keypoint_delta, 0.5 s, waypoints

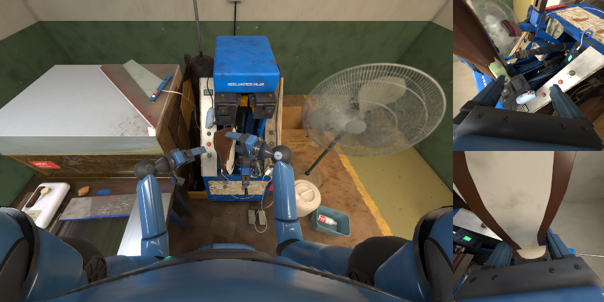R 19 541 441, -79 30 54, -27 -95 12, 66. L -132 595 407, 67 44 60, -60 80 8, 94. Head 0 54. Camera 1645, 0 81 58, 100 0 0

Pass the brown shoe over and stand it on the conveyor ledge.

R491525490463447494509459499 L512484459545477494477442527 E501500
